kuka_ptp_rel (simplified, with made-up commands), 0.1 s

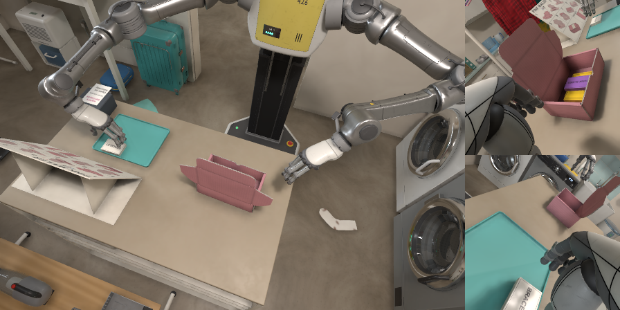R joints 53 62 -50 51 119 -86 -99, 645 -512 82, 5 2 -100, -3 100 2, 97, tips 9 -5 134, 25 108 135, 6 108 135, -12 108 132. L joints 53 75 -70 127 52 -34 31, 581 202 153, 9 -10 -99, -67 73 -14, 104, tips 9 10 133, 25 -112 135, 6 -113 135, -11 -113 132. Torso joints 765. Base. Camera 1080 91 896, -53 -14 -84, -32 94 5

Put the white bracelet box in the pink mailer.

R: PTP_REL {A1 -0.27, A2 -1.78, A3 0.16, A4 -2.54, A5 -0.82, A6 0.24, A7 -1.33}
R: GRIP(97.2)
L: PTP_REL {A1 0.02, A2 -0.05, A3 -0.03, A4 -0.09, A5 0.06, A6 0.02, A7 -0.06}
L: GRIP(103.2)
